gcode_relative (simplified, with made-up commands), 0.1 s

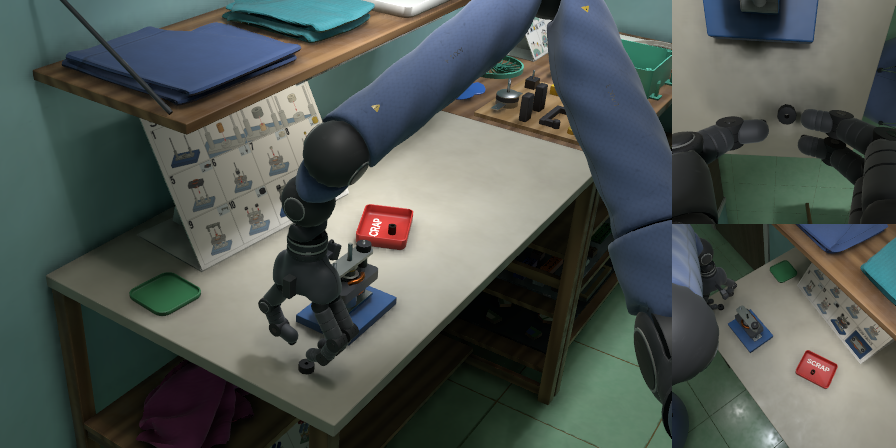R 567 -460 43, 1 0 -100, -79 61 -1, 31, tips 0 -27 158, 15 26 160, -15 26 160. Base. Camera 592 629 904, -5 -86 -50, -100 4 3

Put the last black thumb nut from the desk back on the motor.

G91 G1 X0.1 Y0.0 Z-5.6
